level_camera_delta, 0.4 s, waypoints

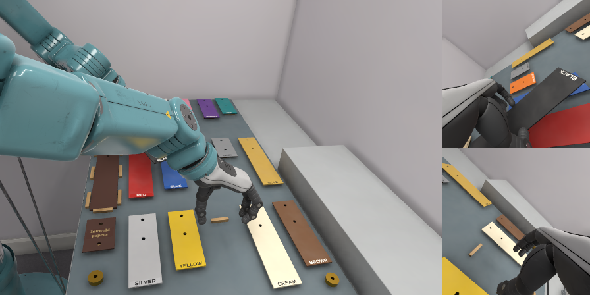R 46 408 424, 0 100 0, 97 0 24, 64, tips 15 7 125, 21 87 126, 4 87 125. L -163 422 706, 2 100 -2, -80 1 -60, 31, tips 16 -15 111, 16 -78 112, 7 -44 63. Base. Camera 512, 5 52 85, 99 -10 0

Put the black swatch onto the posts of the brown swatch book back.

R500500500500500500501t500500500i500500500m500499500 L452491440499545499485t500495499i501505499m500499501
